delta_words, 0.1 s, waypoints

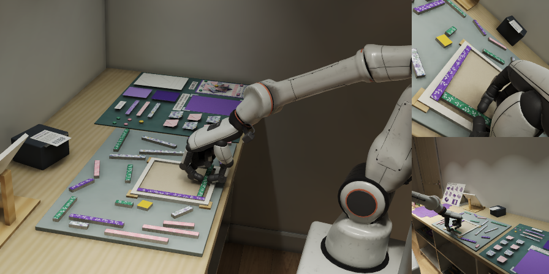R 41 759 1304, 2 100 5, -97 1 23, 1, tips 25 50 155, 26 80 156, 9 64 89, -14 61 80, -31 59 73. Base. Camera 782, 2 43 90, 100 -6 0

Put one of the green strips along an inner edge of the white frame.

R right 4 down 3 near 1 tipnear 2 tipleft 1 close 1t501506497i501495497m500500500r500500500l501500500 B500501500
